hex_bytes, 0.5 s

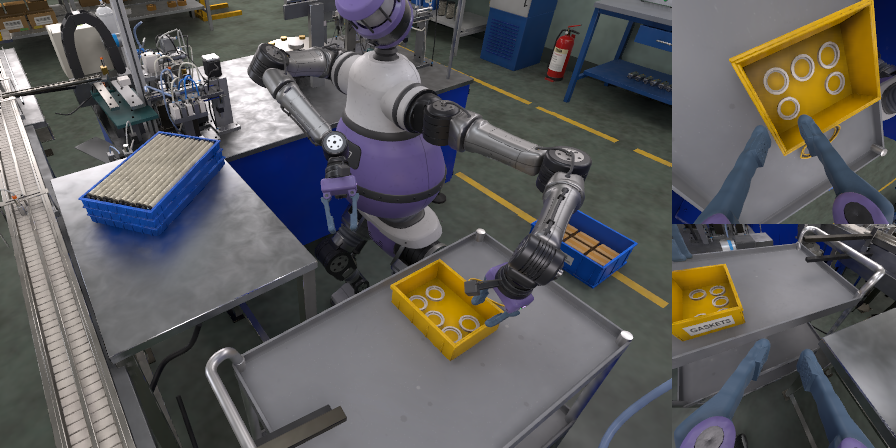R 15 720 852, 8 57 -81, -99 14 0, 36. L 315 746 611, -14 96 26, -41 -30 86, 36. Camera 1699, 0 64 77, 100 0 0

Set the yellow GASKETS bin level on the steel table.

800801800800800800A468BF74D84C80A7C062EA3D
